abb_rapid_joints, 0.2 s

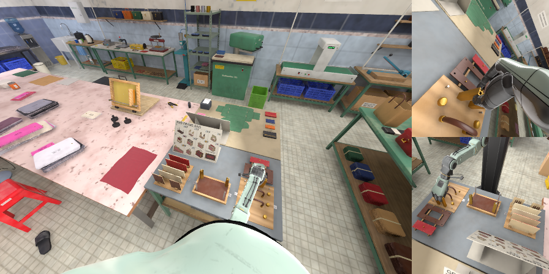R joints 9 16 76 -5 -53 -16, 688 -111 107, 1 -26 -97, 100 5 0, 9, tips 19 35 149, 21 73 151, 8 52 90, -13 49 80. Torso joints 835. Base. Head 23 46. Camera 104 32 1009, 64 27 -72, 39 -92 0
MoveAbsJ [9.1,15.8,76.2,-5.5,-52.7,-15.5], vmax, fine, tool0;
g_MoveTo 8.9;
Set_thumb [19.3,34.8,148.9];
Set_index [21.3,73.0,150.9];
Set_middle [8.3,52.5,89.5];
Set_ring [-13.3,48.6,80.0];
Set_torso [834.8];
Set_base [0.0,0.0,0.0];
Set_head [23.0,45.7];

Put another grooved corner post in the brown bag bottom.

MoveAbsJ [9.1,15.6,77.1,-5.4,-53.5,-15.7], vmax, fine, tool0;
g_MoveTo 0.0;
Set_thumb [20.9,48.5,145.4];
Set_index [23.4,59.8,146.2];
Set_middle [8.3,51.5,85.5];
Set_ring [-13.3,48.6,76.0];
Set_base [0.2,0.0,0.0];
